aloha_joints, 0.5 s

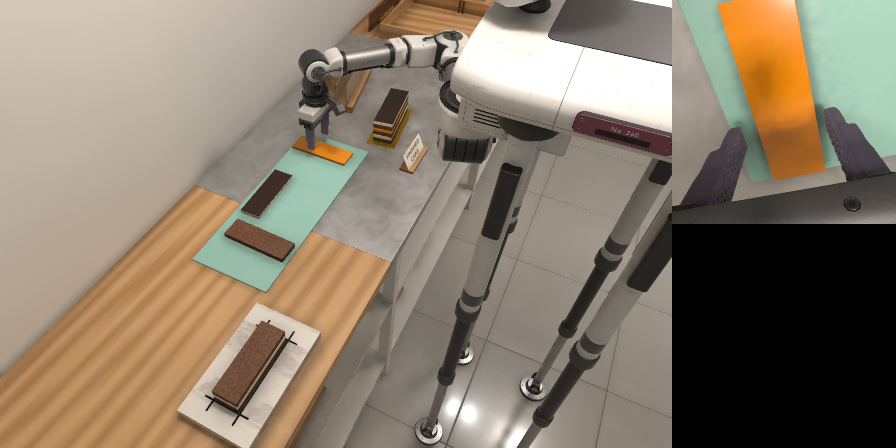R joints 71 88 -88 118 -90 93 -132, 661 -86 51, 0 1 -100, 0 100 1, 64. Torso joints 666. Base. Camera 46 905 984, 33 -58 -74, -88 -47 -2
[1.234, 1.544, -1.531, 2.062, -1.571, 1.616, -2.310, 0.59, 0.666, 0.000, 0.000, 0.000]

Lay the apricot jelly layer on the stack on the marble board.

[1.238, 1.534, -1.550, 2.069, -1.589, 1.604, -2.307, 0.59, 0.666, 0.000, 0.000, 0.000]
